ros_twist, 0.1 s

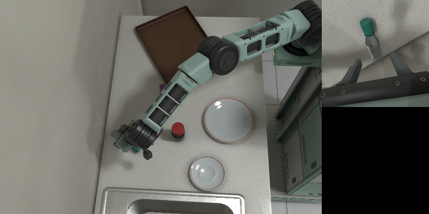R 861 254 61, 42 -26 -87, 53 85 0, 69. Camera 626 683 1285, 8 -41 -91, -100 -6 -6

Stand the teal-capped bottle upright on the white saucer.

twist: {linear: {x: 0.008, y: 0.000, z: -0.099}, angular: {x: 0.00, y: 0.00, z: 0.00}}
gripper: {position: 0.069}
